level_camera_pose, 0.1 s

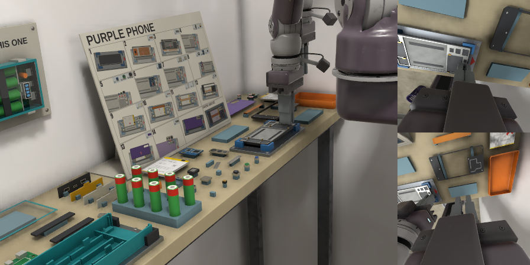R 247 267 1289, 0 100 -1, 56 0 83, 12. L 189 357 1167, 0 100 1, 55 0 83, 6. Base. Camera 394, -2 31 95, 100 7 0
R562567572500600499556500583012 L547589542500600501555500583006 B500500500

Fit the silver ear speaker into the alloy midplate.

R562567572500600500556500583012 L547590542500600501555500583000
